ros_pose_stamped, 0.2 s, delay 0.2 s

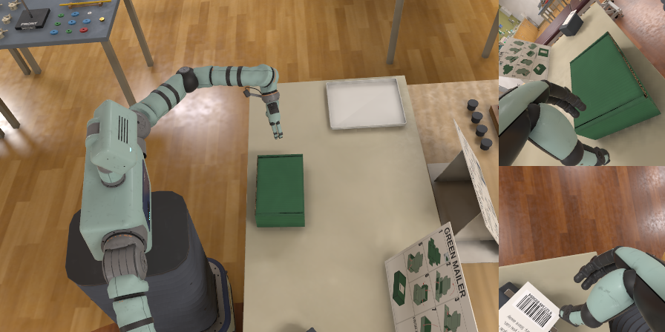R 394 -523 136, 51 26 -82, -73 -37 -57, 33, tips 13 16 104, 18 62 105, 3 62 105. L 536 299 172, 0 0 -100, -16 99 0, 55, tips 12 -5 104, 18 -73 105, 3 -73 105. Base. Camera 434 -841 1519, -1 59 -80, 98 -14 -11
right_pose: {position: {x: 0.3943, y: -0.5235, z: 0.1363}, orientation: {x: -0.811, y: 0.501, z: -0.157, w: 0.256}}
right_gripper: {position: 0.0329}
right_thumb: {thumb_x: 0.0128, thumb_y: 0.0164, thumb_z: 0.1044}
right_index: {index_x: 0.0181, index_y: 0.0616, index_z: 0.1052}
right_middle: {middle_x: 0.0031, middle_y: 0.0622, middle_z: 0.1049}
left_pose: {position: {x: 0.5361, y: 0.2994, z: 0.1724}, orientation: {x: 0.079, y: -0.997, z: -0.002, w: 0.001}}
left_gripper: {position: 0.0549}
left_thumb: {thumb_x: 0.0123, thumb_y: -0.0055, thumb_z: 0.1042}
left_index: {index_x: 0.0176, index_y: -0.0729, index_z: 0.1047}
left_middle: {middle_x: 0.0031, middle_y: -0.0731, middle_z: 0.1049}
base: {forward: 0.0000, left: 0.0000, turn_left: 0.000}

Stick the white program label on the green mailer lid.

right_pose: {position: {x: 0.3954, y: -0.5191, z: 0.1383}, orientation: {x: -0.812, y: 0.501, z: -0.158, w: 0.254}}
right_gripper: {position: 0.0322}
right_thumb: {thumb_x: 0.0128, thumb_y: 0.0165, thumb_z: 0.1045}
right_index: {index_x: 0.0181, index_y: 0.0614, index_z: 0.1057}
right_middle: {middle_x: 0.0032, middle_y: 0.0622, middle_z: 0.1046}
left_pose: {position: {x: 0.5372, y: 0.3041, z: 0.1701}, orientation: {x: 0.079, y: -0.997, z: 0.001, w: 0.002}}
left_gripper: {position: 0.0553}
left_thumb: {thumb_x: 0.0124, thumb_y: -0.0060, thumb_z: 0.1043}
left_index: {index_x: 0.0175, index_y: -0.0728, index_z: 0.1048}
left_middle: {middle_x: 0.0037, middle_y: -0.0739, middle_z: 0.1056}
base: {forward: -0.0041, left: -0.0187, turn_left: 0.016}
